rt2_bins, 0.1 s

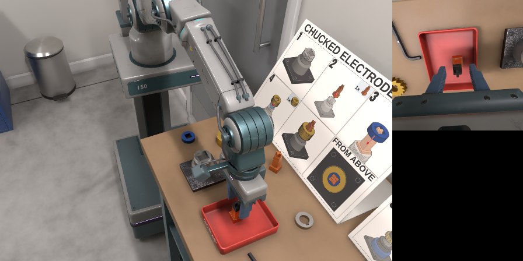R 748 30 62, 0 0 -100, -100 -10 0, 44. Base. Camera 1122 -184 712, -67 22 -71, 31 95 -1

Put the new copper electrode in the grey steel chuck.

0 123 135 138 128 128 133 154 128 128 128
